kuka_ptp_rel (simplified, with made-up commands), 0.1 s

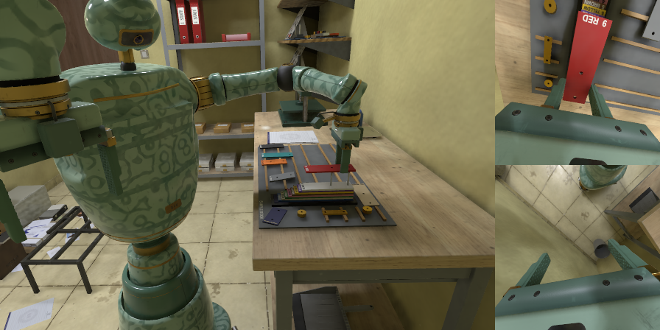R joints 135 67 -100 113 164 -136 99, 386 -334 283, 0 0 -100, 0 100 0, 110. L joints 106 49 -101 86 130 -106 102, 538 310 124, -1 0 -100, -54 84 0, 44. Torso joints 334. Base. Camera 753 -461 463, -53 75 -40, 82 56 -5

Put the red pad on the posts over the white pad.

L: PTP_REL {A1 -0.27, A2 0.07, A3 0.04, A4 -0.11, A5 -0.27, A6 0.22, A7 -0.28}
L: GRIP(35.2)
